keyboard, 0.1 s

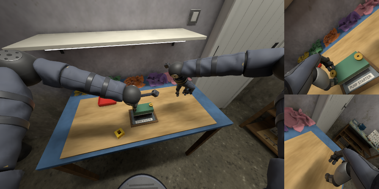R 249 409 441, 0 100 0, 93 0 36, 36, tips 15 22 124, 24 72 125, 6 72 125, -10 40 66, -21 39 60. L -47 436 358, -1 100 0, 20 0 -98, 27, tips 15 -25 125, 24 -67 125, 6 -67 125, -10 -43 56, -22 -41 51. Base. Head -2 43. Camera 557, 0 69 73, 100 0 0

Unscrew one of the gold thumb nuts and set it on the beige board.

L> e12 z2 ring 0 0 1 little 0 1 1
